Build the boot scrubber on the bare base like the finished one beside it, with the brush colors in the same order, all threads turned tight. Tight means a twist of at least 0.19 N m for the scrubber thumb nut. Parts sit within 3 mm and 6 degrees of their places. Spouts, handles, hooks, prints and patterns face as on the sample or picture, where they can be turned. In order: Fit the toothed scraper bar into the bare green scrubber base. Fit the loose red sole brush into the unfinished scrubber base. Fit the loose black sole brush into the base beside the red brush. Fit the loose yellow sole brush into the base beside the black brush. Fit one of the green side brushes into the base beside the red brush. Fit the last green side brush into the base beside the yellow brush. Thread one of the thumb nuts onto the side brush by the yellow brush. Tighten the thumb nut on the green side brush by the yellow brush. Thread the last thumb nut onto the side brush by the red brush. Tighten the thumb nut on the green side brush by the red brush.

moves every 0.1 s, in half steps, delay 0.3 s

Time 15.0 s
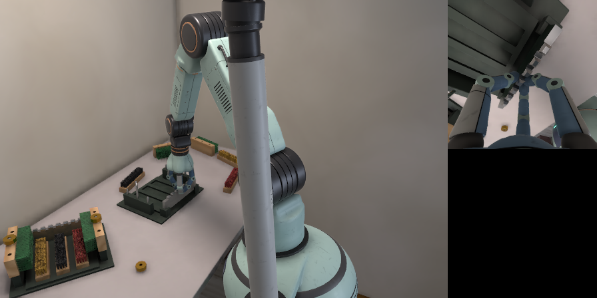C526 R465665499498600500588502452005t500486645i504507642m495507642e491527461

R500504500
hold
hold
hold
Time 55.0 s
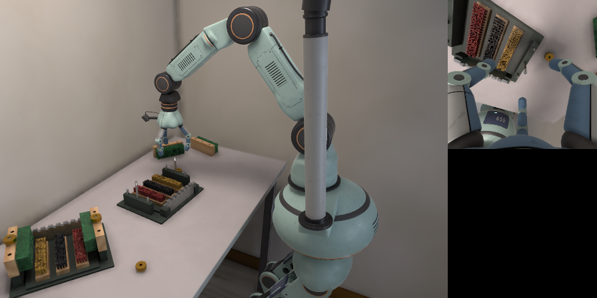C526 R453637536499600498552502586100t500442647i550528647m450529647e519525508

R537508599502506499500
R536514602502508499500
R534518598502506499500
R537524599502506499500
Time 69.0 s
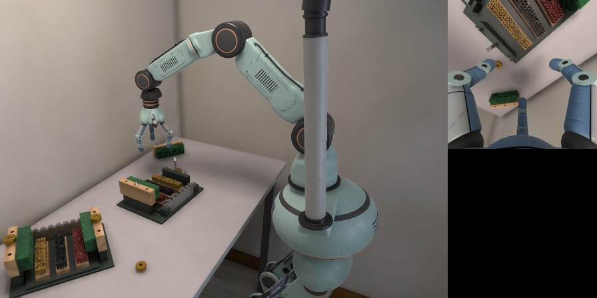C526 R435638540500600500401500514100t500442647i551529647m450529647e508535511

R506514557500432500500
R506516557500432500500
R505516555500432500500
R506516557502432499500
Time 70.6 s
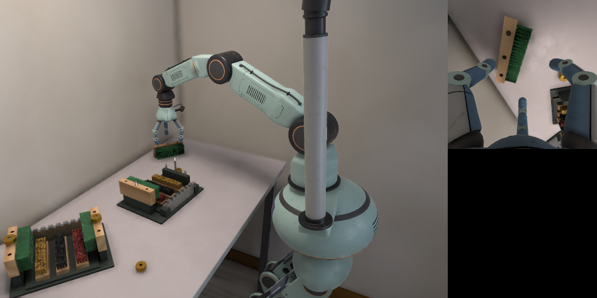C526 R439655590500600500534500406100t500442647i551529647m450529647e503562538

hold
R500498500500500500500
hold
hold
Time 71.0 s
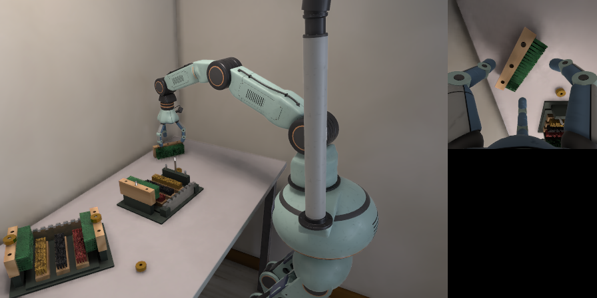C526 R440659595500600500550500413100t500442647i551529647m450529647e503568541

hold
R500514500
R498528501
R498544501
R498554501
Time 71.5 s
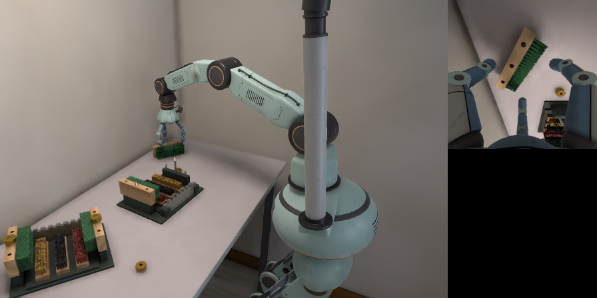C526 R440658595500600500550500413100t500442647i551529647m450529647e503568541

R500548500
R500530500
R500514500
hold
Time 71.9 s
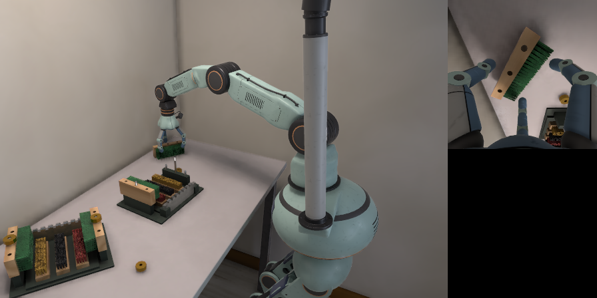C526 R440669595500600500550500413100t500442647i551529647m450529647e502575543

hold
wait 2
Rt500519500i487492500m513492500
Rt500511503
Rt500516501i488493500m512493500
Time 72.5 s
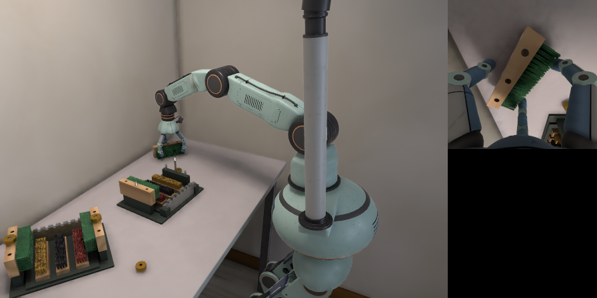C526 R440671595500600500550500413100t500442647i551529647m450529647e502576543

Rt500516499i489494499m511494499
Rt500519497i489494499m510494499
Ri489493499m510492499
Rt500515498i490491499m509490499
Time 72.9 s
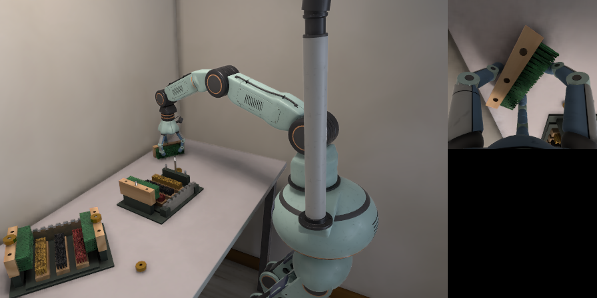C526 R440671595500600500550500413072t500457649i539523647m462523647e502576543

Ri491490499
hold
Ri492490498
hold
hold
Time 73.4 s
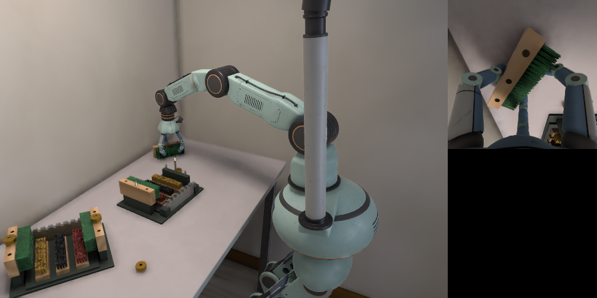C526 R440671595500600500550500413070t500460649i537525648m463524648e502576543

R501488497
R500472493500502500500
R502450480500508500500
R507432464500516500500
R512424445501524502500
R514426429501532502500
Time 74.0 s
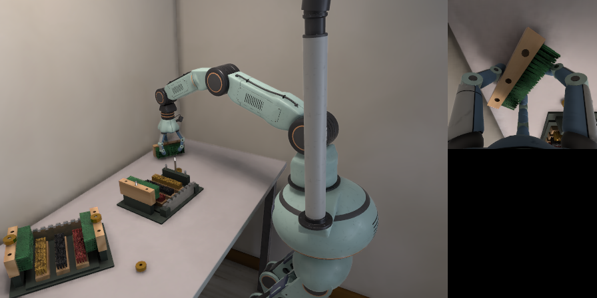C526 R440667594500600500549500413070t500460650i537524648m463524648e502570541

R516432421501536502500
R515442419500536500500
R515452419498536501500
R515456419498536501500
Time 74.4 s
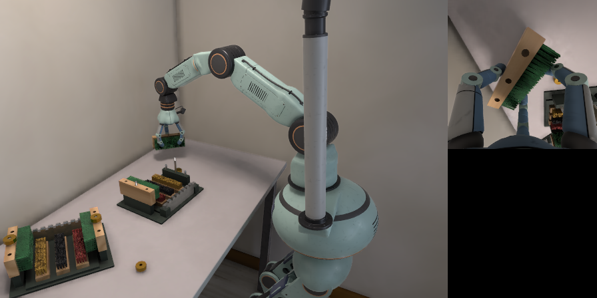C526 R442653583499600501534501406070t500460650i537524648m463524648e506554534

R516460421498534501500
R515464422498534501500
R515470422498536501500
R514474420498536501500
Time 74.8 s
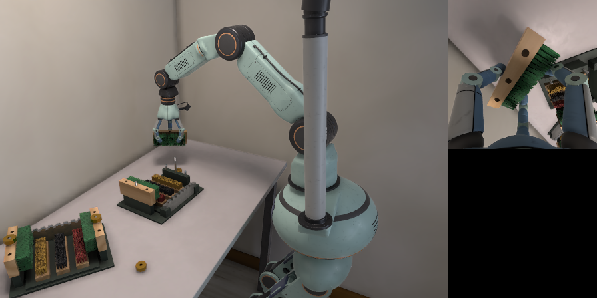C526 R445642565498600501506502400070t500460650i537524648m463524648e511538523

R515480419498536501500
R516486421499536503500
R515500426499534503500
R512512433498530501500
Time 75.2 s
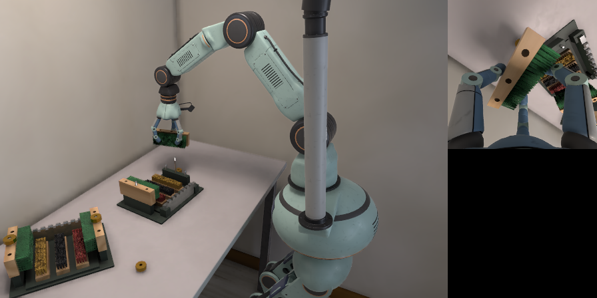C526 R449635548497600502479501402070t500460650i537524648m463524648e518528513

R507522457498520501500
R504524479498510501500
R501516495
R499504498
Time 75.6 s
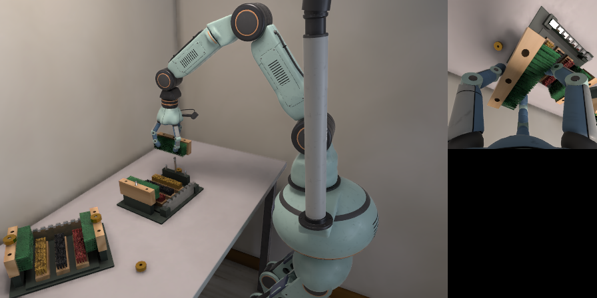C526 R453636530496600502453500412070t500460650i537524648m463524648e522522505

hold
hold
hold
R498502501501500497500
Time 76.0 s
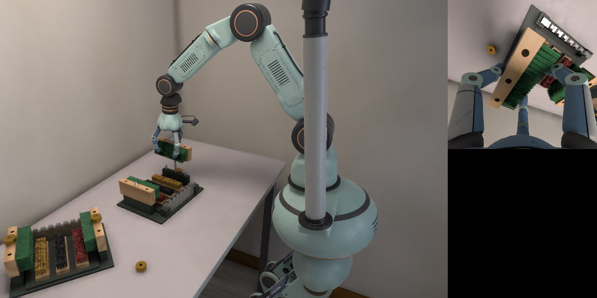C526 R453638529495600502451499413070t500460650i537524648m463524648e521523505

R498506501502500496500
R498510501
R500514500
R502518499
R503520498
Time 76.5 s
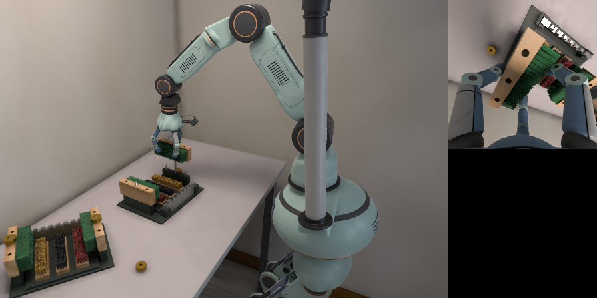C526 R452639529497600503451501413070t500460650i537524648m463524648e520523505

R502520499
R500516500
R501510497
R501502497
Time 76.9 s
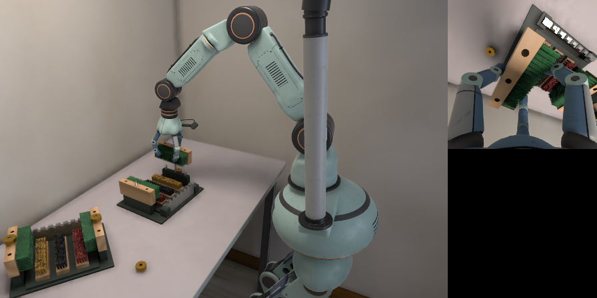C526 R453643529497600503451501413070t500460650i537524648m463524648e518525505

hold
hold
R498512501498502497500
R497524502497502495500
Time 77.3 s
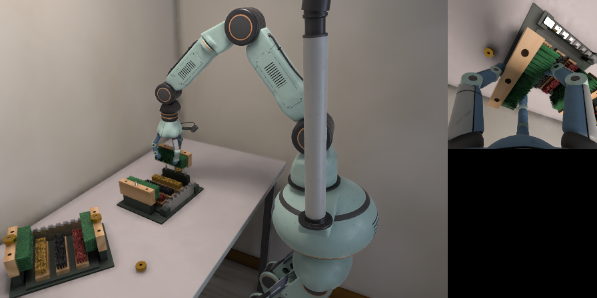C526 R453645529497600503451501413070t500460650i537524647m463524648e517525506

R497530502497500495500
R498530501497500495500
R500528500
R500526500
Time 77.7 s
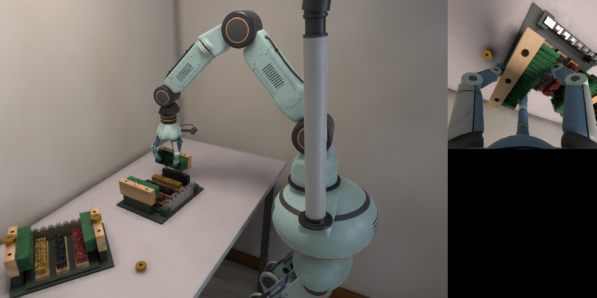C526 R452649529500600502451501413070t500460650i537524647m463523648e515527507

R499522498
R499520498
R500510500
hold
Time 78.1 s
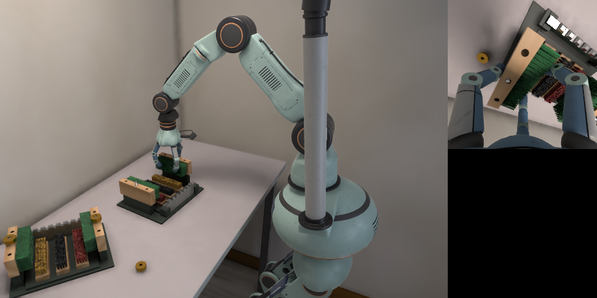C526 R452655529501600501451501413070t500460650i537524647m463523648e511531508

hold
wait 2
Rt500483499i513508500m487508500
Rt500482499
Rt500480499i514508500m486508500
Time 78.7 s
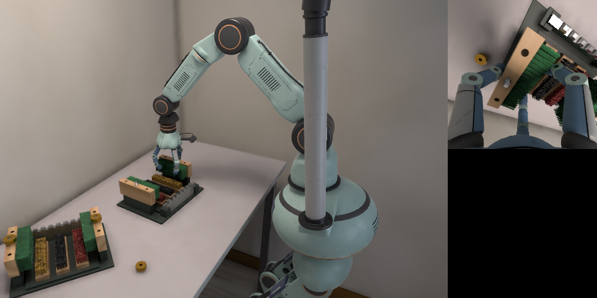C526 R452657529501600501451501413070t500460650i537524647m463523648e510532509

Rt500492498i508504499m491504499
R500502500t500503498i502500499m498500499
Rt500508499i499498499m501498499
Rt500507499
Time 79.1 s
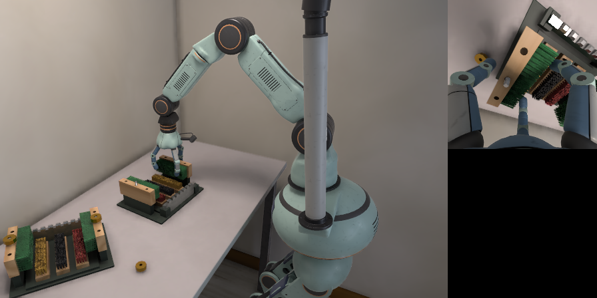C526 R452657529501600501451501413103t500440649i550531648m450531648e510532509

Rt500505500i499498500
hold
Rt500501500
hold
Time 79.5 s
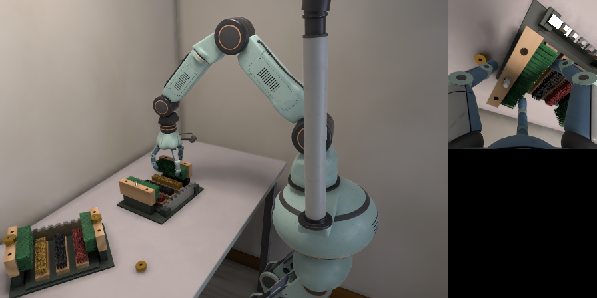C526 R452657529501600501451501413097t500447647i550530647m450530647e510533509

hold
R500492500
R500484500
R500474500
R500466500
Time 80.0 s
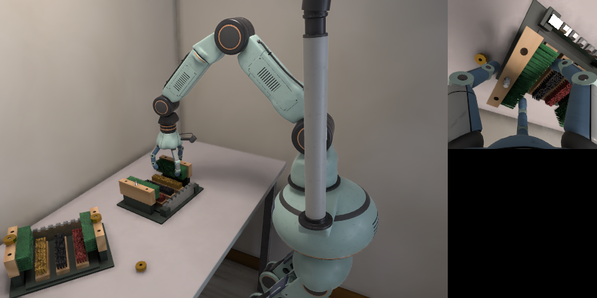C526 R452657529501600501451501413095t500449647i550529647m450529647e510533509

R500468500
R500480500
R500492500
hold
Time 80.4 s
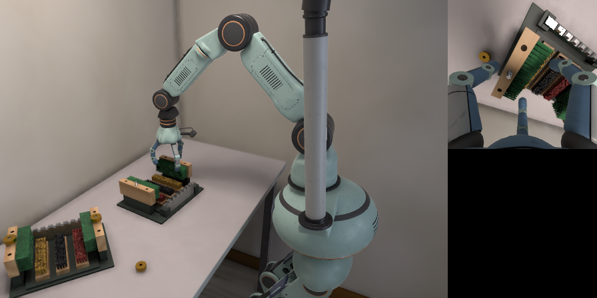C526 R452651529501600501451501413095t500449647i550529647m450529647e512530508

hold
R500488500t500510500i490494500m509494500
R499472503
R501454518500496500500t500511500i490494500m509494500
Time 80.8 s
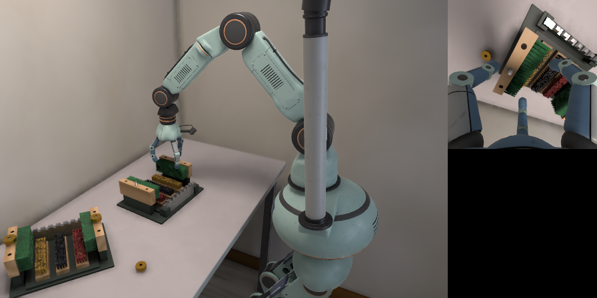C526 R452649529501600501451501413095t500449647i550529647m450529647e514529507

R505446536500492500500t500511500i490494500m510494500
R508462565500486500500t500506500i490494500m510494500
R509486590498482501500t500505500i490494500m511494500
R507520595498480501500t500507498i494497498m506497498
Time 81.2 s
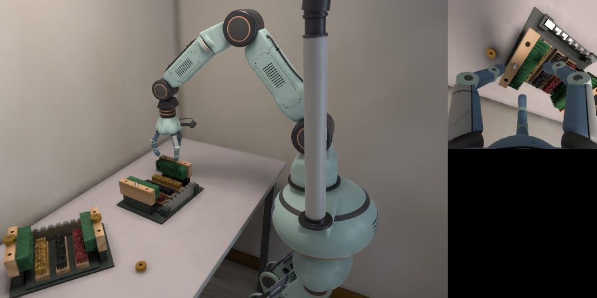C526 R452642532501600501453501412072t500461647i540523647m459523647e516527507

R507546587501482502500t500517494i482490493m518490493
R505566555501488502500t500499500i498499500m502499500
R502578527t500494502
R499586510502498499500
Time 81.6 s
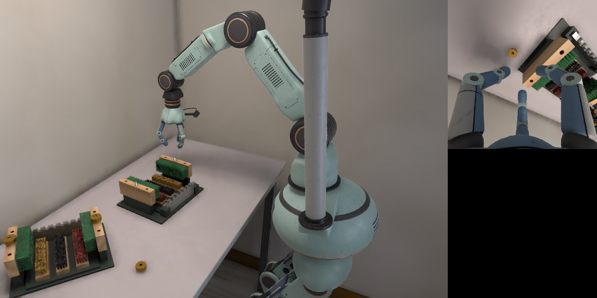C526 R454641550500600500465500406048t500470646i529516646m471517646e517528514

R499582503
R500564500
R502540499501500502500
R502518499
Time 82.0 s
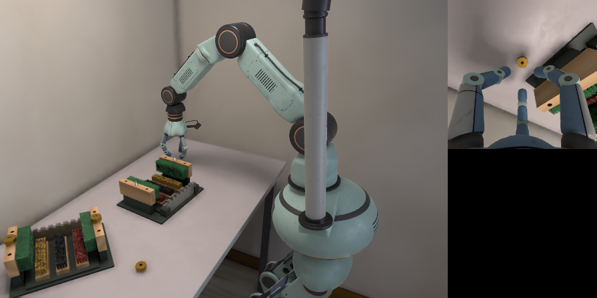C526 R454659556501600500469500405047t500468647i527516646m472516647e511537521

hold
hold
hold
hold
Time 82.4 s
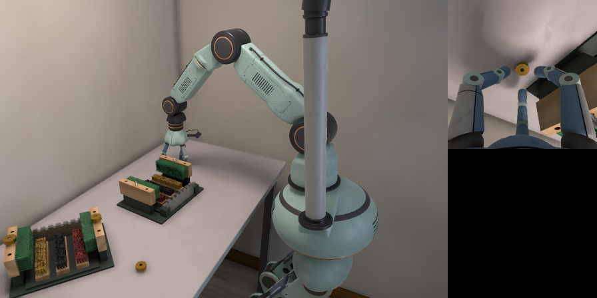C526 R454666556500600500469500405048t500468647i527516646m472516647e508542523

R500508500
R500520500
R500534500
R498540501
R500534500
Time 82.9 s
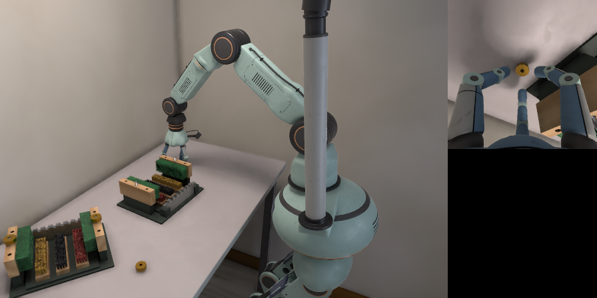C526 R455668556500600500469500405048t500468647i527516646m472516647e507543524

R500522500
R500512500
hold
hold
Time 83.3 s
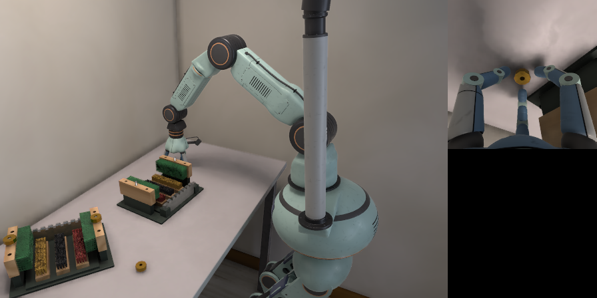C526 R454675556500600500469500405048t500468647i527516646m472516647e505547525

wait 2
Rt500512500i490494500m510494500
hold
Rt500512500i490494500m511494500
Rt500505498i494497497m506496497
Rt500514493i482490490m518490490
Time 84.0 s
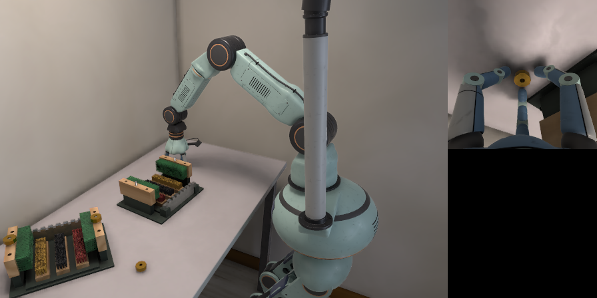C526 R454676556500600501469500405043t500471647i526515647m474515647e504548526

Rt500524486i471483480m528484480
Rt500527484i468481476m532482476
Rt500527483i468480475m532481476
Rt500527483m531481476
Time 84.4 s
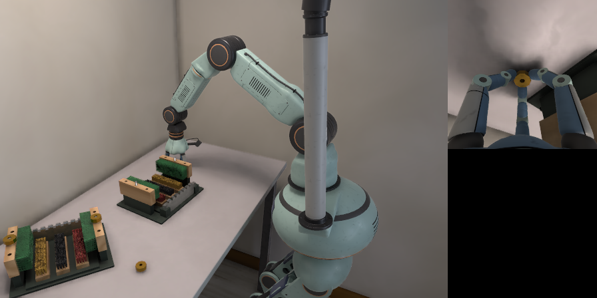C526 R454676556500600501469500405024t500480646i517511646m483510646e504548526

hold
Rt500527484m531480476
R500494500
R500482500
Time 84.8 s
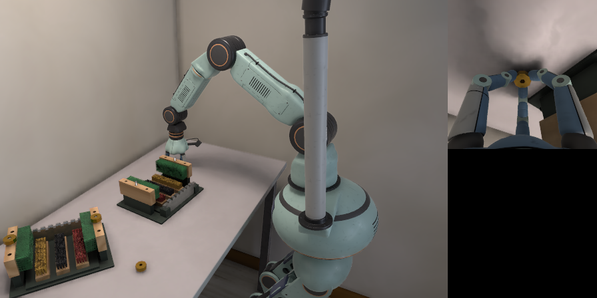C526 R454676556500600501469500405022t500482645i516511645m484510645e504548526

R500462500
R500440500
R501422497500498500500
R501410495500492500500t500528483i467478473m532479474
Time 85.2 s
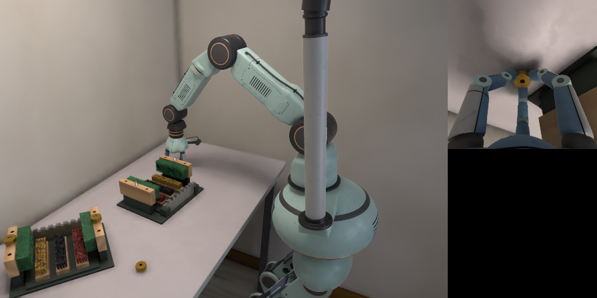C526 R454673556500600500469500405022t500482645i516511645m484510645e505547525

R502406487499480498500t500530480i465477469m534478470
R500408477499462498500
R500422468499448498500m534478471
R502446464499440498500
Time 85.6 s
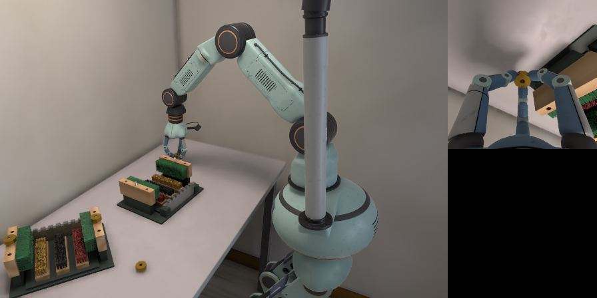C526 R454655556499600501473501404022t500482645i516510645m484510645e511537521

R501466462499438498500
R501478462499438498500
R501488462499436498500
R501498462499436498500
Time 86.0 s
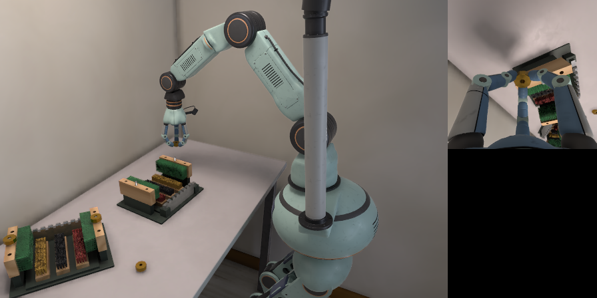C526 R455640549500600500513500401022t500482645i516510645m484510645e517528515

R499506463497438499500
R499516466498440501500
R500522472500454500500
R502522483500472500500i466476469m534477471
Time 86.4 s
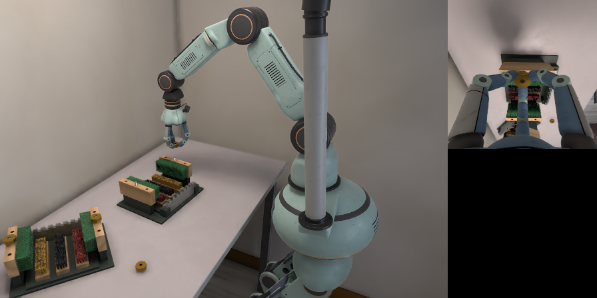C526 R455638540501600500558500418022t500482645i516510645m484510645e519525510

R500518493498486501500
R501508497
R500500500500500500500
hold
